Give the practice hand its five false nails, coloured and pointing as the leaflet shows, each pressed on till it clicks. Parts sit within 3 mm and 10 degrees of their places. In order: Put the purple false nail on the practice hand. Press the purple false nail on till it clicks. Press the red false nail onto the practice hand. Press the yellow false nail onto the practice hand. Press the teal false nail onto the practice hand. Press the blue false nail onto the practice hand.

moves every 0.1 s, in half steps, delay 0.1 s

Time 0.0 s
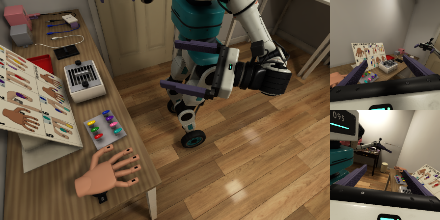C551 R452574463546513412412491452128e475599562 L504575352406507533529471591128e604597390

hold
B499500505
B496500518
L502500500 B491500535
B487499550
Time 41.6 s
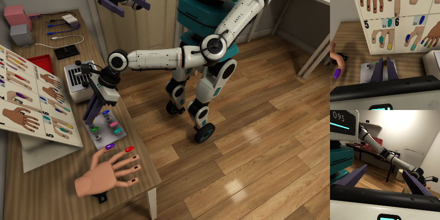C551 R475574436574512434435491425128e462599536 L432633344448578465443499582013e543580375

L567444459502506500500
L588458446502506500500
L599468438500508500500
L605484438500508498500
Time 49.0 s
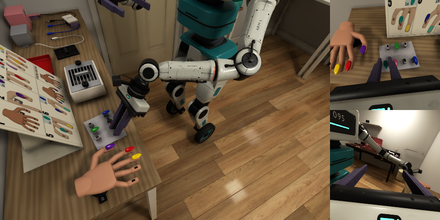C551 R475574435574513434435491425128e462599536 L457642337451580467443498582022e565585366

hold
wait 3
L500492500
L502482498
L512460486
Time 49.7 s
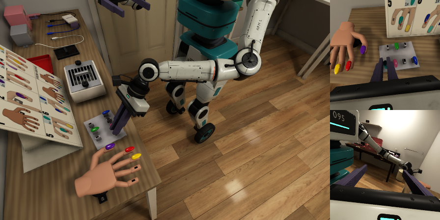C551 R475574435574513434435491425128e462599536 L456640337450580467443498582013e565584365

L526442470500502500500
L547436447500506500500
L565444429500510498500
L576462417502512500500
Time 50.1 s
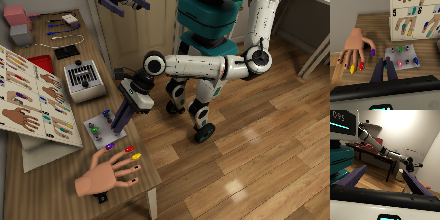C551 R475574436574512434435491425128e462599536 L464629329450580468445499584013e575578359

L579480415502512500500
L578500417500510500500
L572512422500508500500
L555514440500506500500
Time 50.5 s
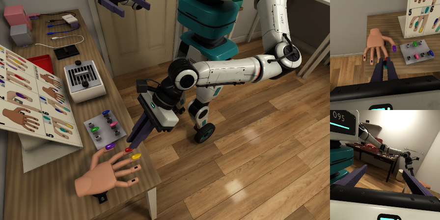C551 R475574436574512434435491425128e462599536 L483626309447581474453498588013e588573356

L533508463498504500500
L516504484
hold
hold
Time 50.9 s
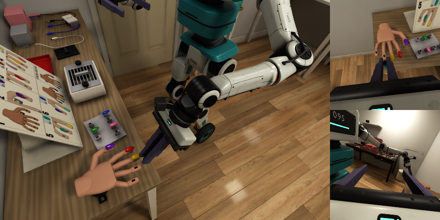C551 R475574436574512434435491425128e462599536 L487627304446580474455499589013e591572355

hold
L487502494
L476504487
L468508484
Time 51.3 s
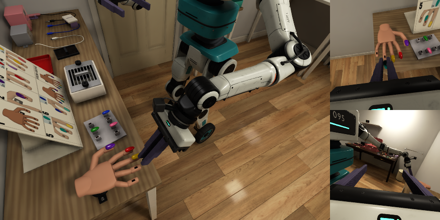C551 R475574435574513434435491425128e462599536 L484628302446580474455498589013e587573355

L467510482500500500500
L476512487
L485512492
L493514495
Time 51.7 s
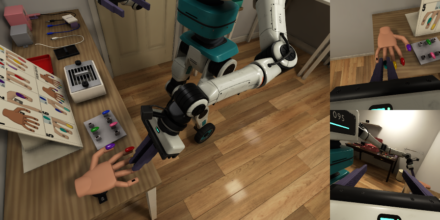C551 R475574435574513434435491425128e462599536 L480630300446580474455498589013e580574356

L498514498
L500516500
L500518502
L500526502
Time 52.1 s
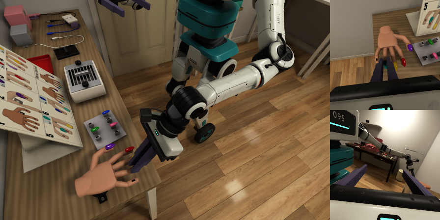C551 R475574436574512434435491425128e462599536 L479631299446580474455499589013e579575357

L500534502
L500536502
L500526498
L500514498
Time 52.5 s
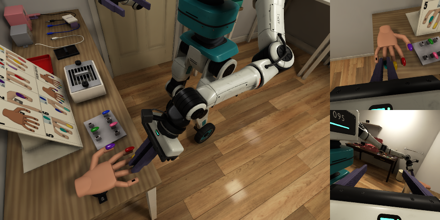C551 R475574436574512434435491425128e462599536 L479632300445580474455498589013e580575357

L498502498
L498500498
hold
hold
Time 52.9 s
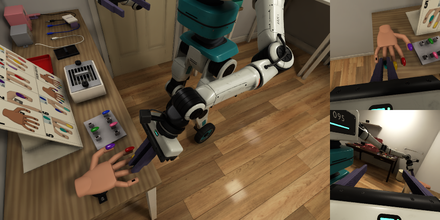C551 R475574436574512434435491425128e462599536 L479632300447581474455498589013e579575357

hold
L498498498500500500510
L498498498500500500509
hold
hold
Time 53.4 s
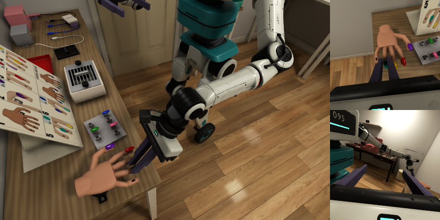C551 R475574435574513434435491425128e462599536 L479632299447581474455498589022e579574357

hold
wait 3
L502494500
L500484502
L495476509
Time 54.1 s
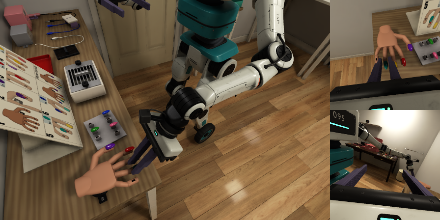C551 R475574435574513434435491425128e462599536 L479630299447581474455498589022e579574356

L489472520
L477472537500498500500
L465474555500496500500
L454478577500494500500
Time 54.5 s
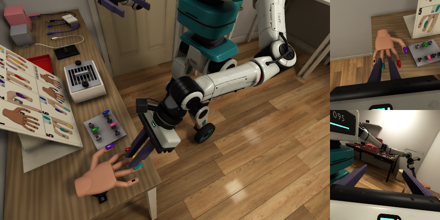C551 R475574435574513434435491425128e462599536 L476625305447580474454498589022e579573356

L446484592500494500500
L441490599500494500500
L439496599500494500500
L439504601500494500500
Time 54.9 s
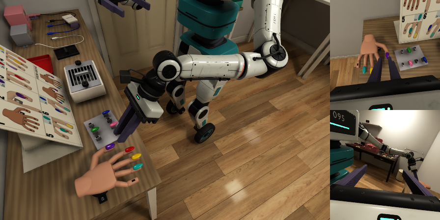C551 R475574435574513434435491425128e462599536 L464622325448580471450499586022e571576358

L439512601502492500500
L441522599502492500500
L444534594500494500500
L451540583500496500500
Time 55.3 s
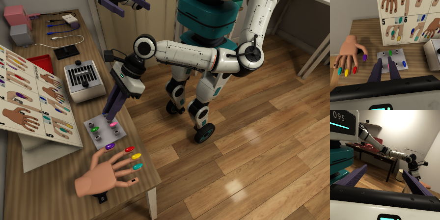C551 R475574435574513434435491425128e462599536 L450625347450581469445498583022e557580366

L461538568500496500500
L474528546
L483518526500498500500
L491510511
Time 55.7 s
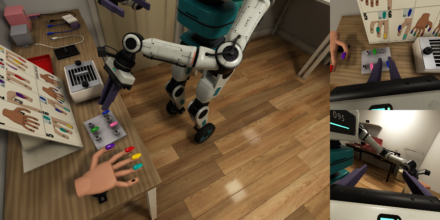C551 R475574436574513434435491425128e462599536 L443632360451581467443499582022e550584372

hold
hold
hold
hold
L497512496
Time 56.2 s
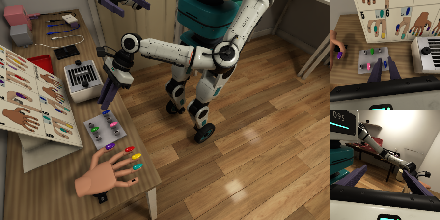C551 R475574435574513434435491425128e462599536 L442633361451581467442499582022e549584373

L495524493
L495530493
L495530495
L497524496
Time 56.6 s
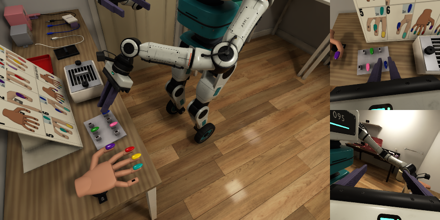C551 R475574435574513434435491425128e462599536 L441639359451581467442499582022e549585374

L498516500
L498508502
hold
hold
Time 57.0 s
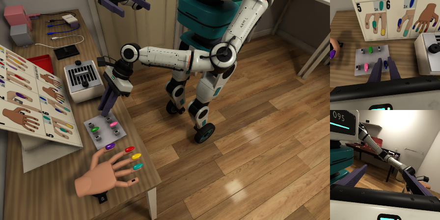C551 R475574435574513434435491425128e462599536 L441641359451581467442499582022e549586375

L502500500500500500478
hold
L500502498
hold
hold
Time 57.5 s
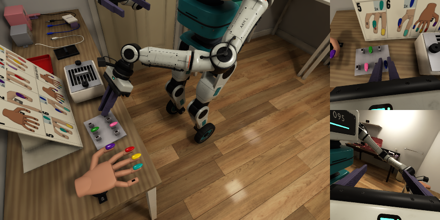C551 R475574436574513434435491425128e462599536 L441642359451581467442498582011e549586375

L500500500
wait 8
L500492500
L502480498
L507458489
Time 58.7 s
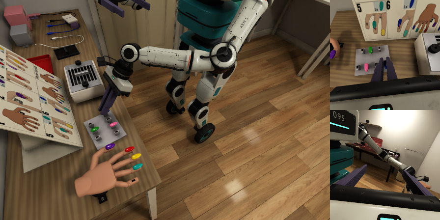C551 R475574435574512434435491425128e462599536 L441640359451581467442499582011e549585374

L515440480500502500500
L529436458500504500500
L542444438500504500500
L558456418502504500500
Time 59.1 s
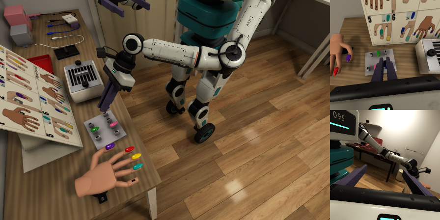C551 R475574436574512434435491425128e462599536 L447627350450580468444499583011e555580367

L568466404500506500500
L571478396500508500500
L572492393500508500500
L574502393500506500500
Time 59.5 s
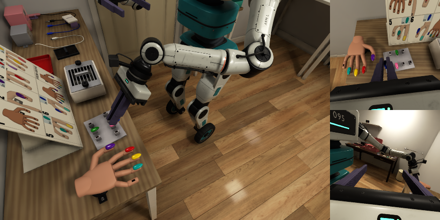C551 R475574436574512434435491425128e462599536 L462622328448580471449498586011e571576358

L575508395500506500500
L573512395500506500500
L569516400500506500500
L561516413498504500500
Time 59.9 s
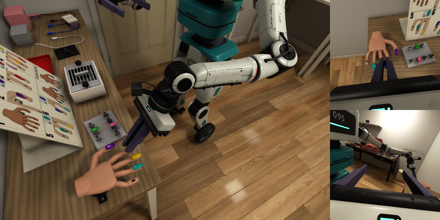C551 R475574435574512434435491425128e462599536 L478624306447580473453498588011e582573355

L549516431498504500500
L534512453
L520510471500502498500
L508506487
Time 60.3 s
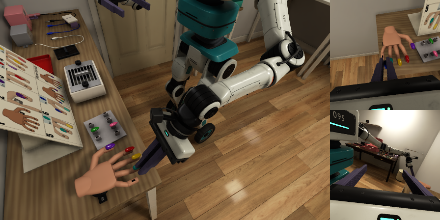C551 R475574435574513434435491425128e462599536 L486627295446580474455498589011e584572355

L501500496
hold
hold
L487502496
L474504487
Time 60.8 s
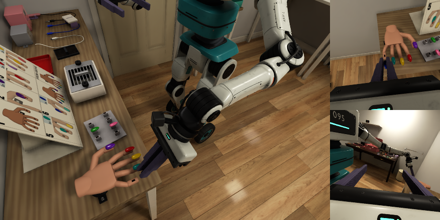C551 R475574435574513434435491425128e462599536 L486627294447581474455499589011e582572355

L468508484
L468510484
L476510487
L485512492
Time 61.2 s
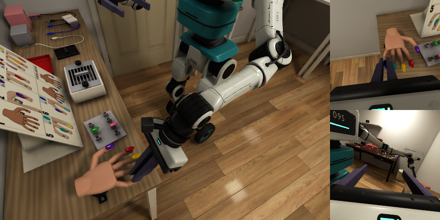C551 R475574435574513434435491425128e462599536 L480629291446581475455498589011e572571356

L493514495
L498514498
L500514500
L500518502
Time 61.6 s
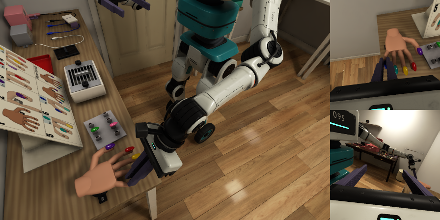C551 R475574436574513434435491425128e462599536 L478631290446580474455499589011e570572357

L500528500
L500534500
L498530500
L498526500
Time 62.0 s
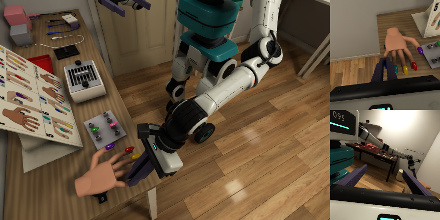C551 R475574436574512434435491425128e462599536 L479632290446580474455498589011e570572357

L498514500
L498504498
L498500498
hold
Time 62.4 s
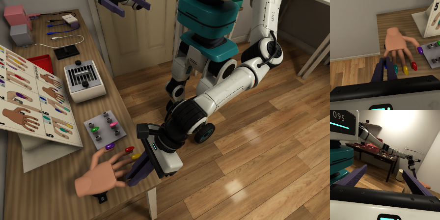C551 R475574436574512434435491425128e462599536 L479632290447581475455498589011e570572357

hold
L498500498500500502513
hold
hold
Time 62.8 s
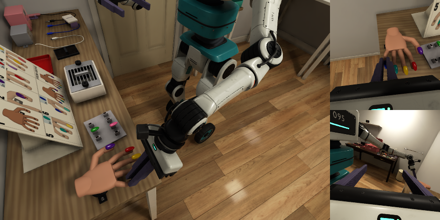C551 R475574436574513434435491425128e462599536 L479632290446581475455498589011e570572357

L498500500498500500500
hold
hold
hold
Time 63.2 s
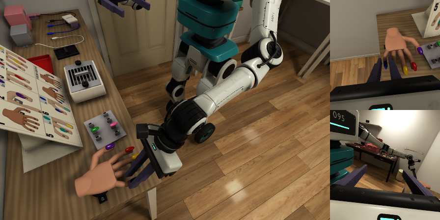C551 R475574435574513434435491425128e462599536 L478632290446580474455498589024e571572357

hold
L500492498
L502482500
L509472505
L519464508
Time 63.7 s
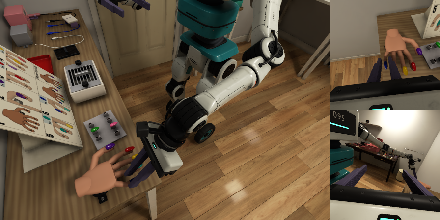C551 R475574435574512434435491425128e462599536 L479629290446580474455499589024e573571356

L530446512
L537430517
L541422521
L541424521
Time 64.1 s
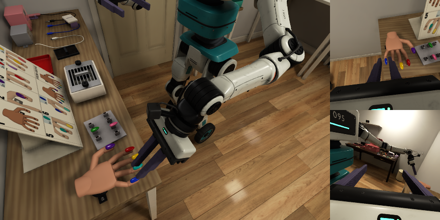C551 R475574436574512434435491425128e462599536 L487615294446580474455499589024e585567353

L532438516
L522456511
L511478505
hold
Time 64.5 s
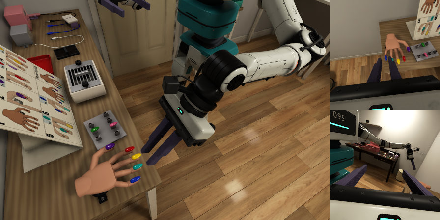C551 R475574436574512434435491425128e462599536 L492605296446580474455499589024e591563352

L500500500
hold
hold
hold
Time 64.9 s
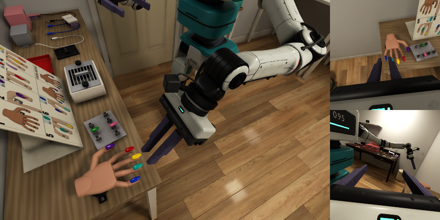C551 R475574435574512434435491425128e462599536 L492605296446580474455498589024e591563352

hold
hold
hold
hold
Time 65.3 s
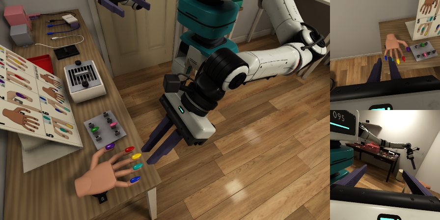C551 R475574435574513434435491425128e462599536 L492605296446580474455498589024e591563352

done
